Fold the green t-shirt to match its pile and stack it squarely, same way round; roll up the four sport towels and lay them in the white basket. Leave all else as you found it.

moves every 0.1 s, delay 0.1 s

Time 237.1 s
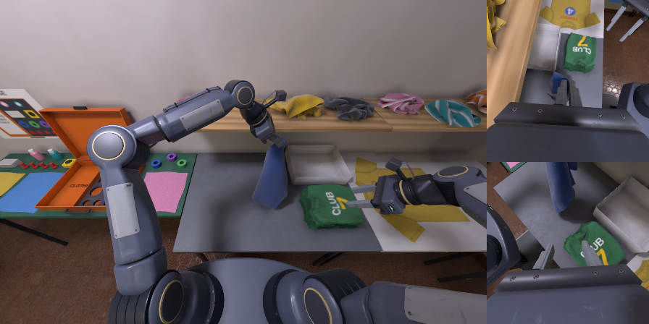C548 R586624319455582535561500579055e577541237 L529600357561579503504501400004e426567317 E500548

R496501499499500499500 L486519489
R496502499 L484520488
R495502498500500498500 L484520487499501500500
R495502498499500498500 L485520487
R495502498 L485521487
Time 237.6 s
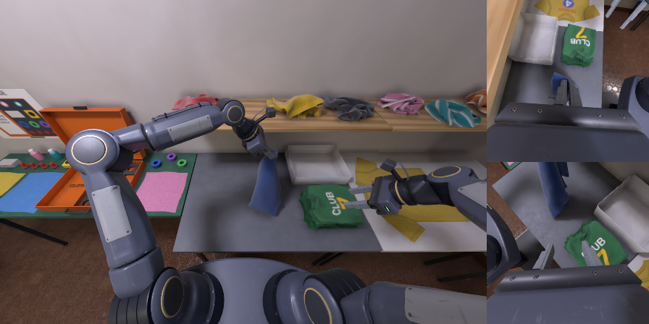C548 R584626318456583534561500579055e577541236 L522610352561579503504500400004e417567314 E500548

R495502499499500499500 L484520487
R494502499 L484520487e482505494
R494502499499500499500 L484521486e482506494
R494502499 L484521486
R494502498500500499500 L484520487
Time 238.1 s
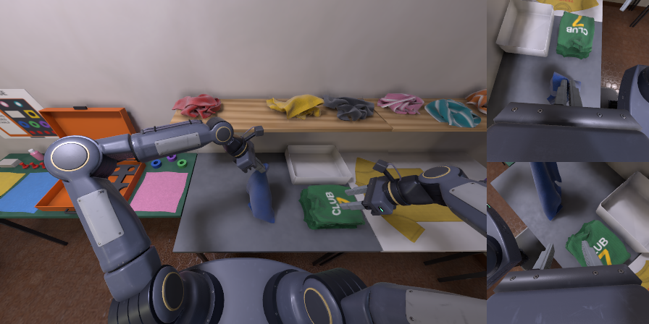C548 R581627318458585532561500579055e577542236 L513623345561579502504500400004e406569310 E500548

R494502498500500498500 L483520487
R494502498499500498500 L483519487
R493502499 L483519486
R493502499499500499500 L484519487
R493503498 L484519487
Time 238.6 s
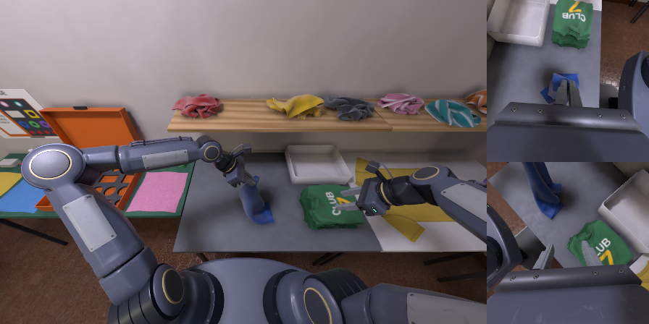C548 R578629318460586531561500579055e578542235 L504634338561579502504500400004e398571305 E500548

R493503498499500499500 L483520486
R493502499 L482519486
R493502499499501499500 L483518487
R492502498499500498500 L483518486
R492503498 L482518486
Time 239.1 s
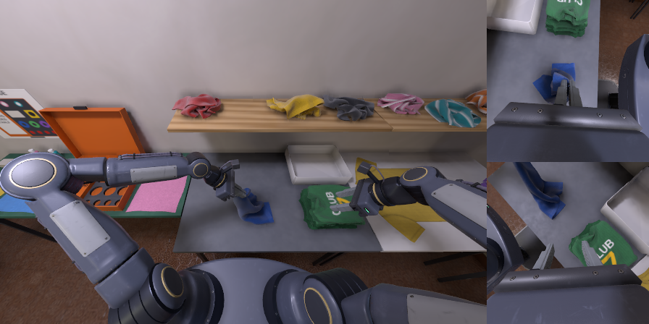C548 R575631318461587530562500579055e578542234 L496644332561579502504500400004e393572300 E500548

R492503498500500499500 L481518485
R491502499499500499500 L482517486
R491502498499500499500 L482517486e484510489
R491503498499500499500 L482517486e484511489
R491503498499500498500 L482517485e485507487
